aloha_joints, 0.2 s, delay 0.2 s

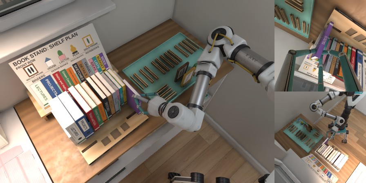R joints 66 61 -102 134 12 -102 30, 538 -342 180, 61 -50 -61, 64 76 3, 9, tips 0 -19 198, 4 5 197, -4 5 196. Torso joints 404. Base. Camera 456 120 1007, 9 -51 -85, -99 -17 0
[1.159, 1.068, -1.777, 2.342, 0.202, -1.775, 0.530, 0.05, 0.000, -0.019, 0.198, 0.004, 0.005, 0.197, -0.004, 0.005, 0.196, 0.404, 0.000, 0.000, 0.000]

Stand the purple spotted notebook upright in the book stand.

[1.160, 1.067, -1.774, 2.345, 0.215, -1.776, 0.528, 0.17, 0.000, -0.033, 0.198, 0.012, 0.010, 0.195, -0.012, 0.010, 0.194, 0.403, 0.000, 0.000, 0.000]
